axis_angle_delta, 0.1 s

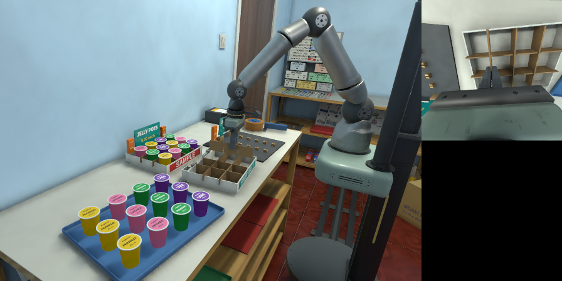R 448 265 860, -1 0 -100, -9 100 0, 2. Base. Camera 57 1209 1262, 44 -83 -35, -88 -48 4

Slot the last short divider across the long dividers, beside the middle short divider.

position: 0.1 0.0 -0.3; rotation: 0.58 -0.62 0.52 0.1; gripper: 0.0
